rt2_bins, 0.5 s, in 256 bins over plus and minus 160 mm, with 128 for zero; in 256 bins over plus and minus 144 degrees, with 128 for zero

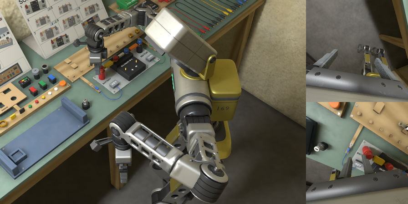R 406 -268 960, -1 0 -100, -5 -100 0, 29. L 293 312 1115, 0 0 -100, 0 -100 0, 110. Base. Camera 278 1031 2279, -6 -64 -76, -100 5 4

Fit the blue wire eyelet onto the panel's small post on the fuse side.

0 135 152 91 128 129 94 188 128 128 128 128 128 128 0 128 128 128
